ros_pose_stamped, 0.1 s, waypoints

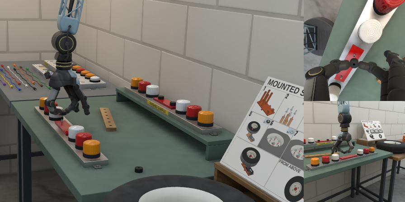R 498 122 920, 0 -1 -100, 98 17 0, 21, tips 0 -24 158, 30 95 177, 0 20 160, -30 96 176. Camera -478 -1518 1448, 64 73 -24, 76 -65 5
pose: {position: {x: 0.4978, y: 0.1219, z: 0.9199}, orientation: {x: 0.643, y: 0.766, z: -0.003, w: 0.001}}
gripper: {position: 0.0205}
thumb: {thumb_x: 0.0000, thumb_y: -0.0238, thumb_z: 0.1578}
index: {index_x: 0.0303, index_y: 0.0945, index_z: 0.1766}
middle: {middle_x: 0.0000, middle_y: 0.0201, middle_z: 0.1601}
ring: {ring_x: -0.0303, ring_y: 0.0958, ring_z: 0.1759}

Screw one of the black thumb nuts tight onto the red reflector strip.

pose: {position: {x: 0.4960, y: 0.1260, z: 0.9119}, orientation: {x: 0.643, y: 0.766, z: -0.003, w: 0.001}}
gripper: {position: 0.0059}
thumb: {thumb_x: 0.0000, thumb_y: -0.0201, thumb_z: 0.1564}
index: {index_x: 0.0303, index_y: 0.0944, index_z: 0.1767}
middle: {middle_x: 0.0000, middle_y: 0.0147, middle_z: 0.1580}
ring: {ring_x: -0.0303, ring_y: 0.0956, ring_z: 0.1759}
